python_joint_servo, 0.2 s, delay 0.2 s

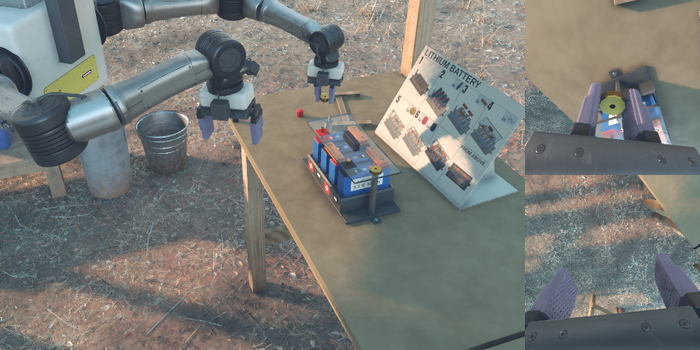R joints 100 31 -84 83 -83 97 -41, 597 -154 1218, 5 6 -100, 100 6 5, 94. L joints 88 48 -99 67 -88 80 114, 628 412 1015, 0 0 -100, 100 7 0, 29. Torso joints 401. Base. Camera 1042 -1074 1843, -31 75 -58, 93 37 -3
right.servo_j([1.744, 0.537, -1.471, 1.441, -1.450, 1.700, -0.709])
right.gripper.move(0.094)
left.servo_j([1.533, 0.831, -1.724, 1.177, -1.530, 1.393, 1.989])
left.gripper.move(0.029)
torso.move(0.401)
base.move(0.000, 0.000, 0.000)

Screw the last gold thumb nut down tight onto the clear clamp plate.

left.servo_j([1.549, 0.681, -1.702, 1.085, -1.520, 1.429, 2.138])
left.gripper.move(0.000)
